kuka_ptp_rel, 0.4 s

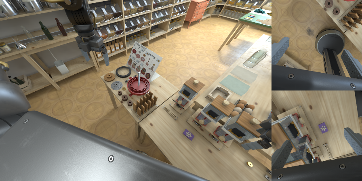R joints 122 67 -124 133 -79 6 105, 368 -411 382, 0 0 -100, -75 66 0, 110. L joints 137 45 -129 112 -75 28 150, 471 361 509, 0 0 -100, 0 -100 0, 110. Torso joints 925. Base. Camera 121 24 833, 57 20 -80, 33 -94 0

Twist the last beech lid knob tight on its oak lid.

END
